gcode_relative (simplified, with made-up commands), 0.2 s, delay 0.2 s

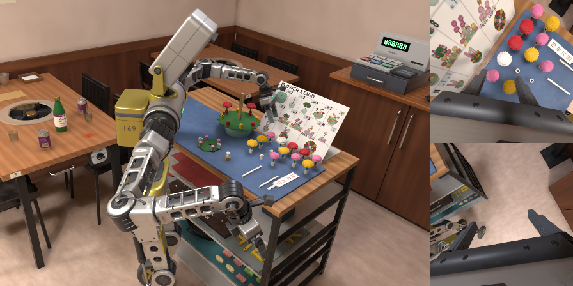R 363 -486 219, 37 21 -91, 49 -87 0, 110. L 528 415 171, 39 -16 -91, -39 -92 0, 62. Base. Camera 221 -1285 1000, 1 86 -51, 100 3 7

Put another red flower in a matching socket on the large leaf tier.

T2 G91 G1 X33.2 Y-26.0 Z-15.4 A-0.1 B0.1 C7.6 S62.0
